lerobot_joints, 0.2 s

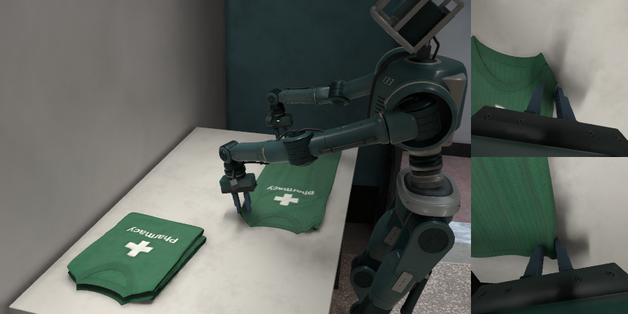R joints 52 40 -34 32 48 -91 -105, 479 -531 831, -21 1 -98, 98 -7 -21, 24. L joints 71 5 -96 42 -90 81 -57, 532 81 831, -21 1 -98, 97 -7 -21, 24. Torso joints 463. Base. Camera 256 1462 1658, 20 -89 -41, -98 -21 -1
{"right_j1.pos": 51.5, "right_j2.pos": 40.4, "right_j3.pos": -34.1, "right_j4.pos": 32.2, "right_j5.pos": 48.1, "right_j6.pos": -91.4, "right_j7.pos": -104.9, "right_grip.pos": 21, "left_j1.pos": 71.0, "left_j2.pos": 5.5, "left_j3.pos": -95.8, "left_j4.pos": 41.7, "left_j5.pos": -90.2, "left_j6.pos": 81.1, "left_j7.pos": -57.4, "left_grip.pos": 22, "t1.pos": 462.8, "forward.pos": 0.0, "left.pos": 0.0, "turn_left.pos": 0.0}

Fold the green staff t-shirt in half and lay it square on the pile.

{"right_j1.pos": 52.5, "right_j2.pos": 40.1, "right_j3.pos": -34.2, "right_j4.pos": 31.1, "right_j5.pos": 47.9, "right_j6.pos": -91.3, "right_j7.pos": -105.5, "right_grip.pos": 21, "left_j1.pos": 71.4, "left_j2.pos": 5.3, "left_j3.pos": -95.8, "left_j4.pos": 41.6, "left_j5.pos": -90.4, "left_j6.pos": 81.1, "left_j7.pos": -57.3, "left_grip.pos": 22, "t1.pos": 462.8, "forward.pos": -0.1, "left.pos": -0.1, "turn_left.pos": 0.0}
